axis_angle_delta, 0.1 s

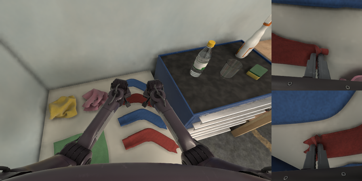R 539 -110 815, 12 -8 -99, 51 86 0, 4. L 551 93 816, 16 7 -99, -41 91 0, 4. Base. Head 0 54. Camera 126 0 1531, 58 0 -81, 0 -100 0

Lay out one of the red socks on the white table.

right position: 0.0 0.0 1.2; rotation: 0.71 0.11 0.70 0.7; gripper: 0.0
left position: 0.0 0.0 1.3; rotation: -0.66 0.18 -0.73 0.1; gripper: 0.3
base: 0.0 0.0 0.0
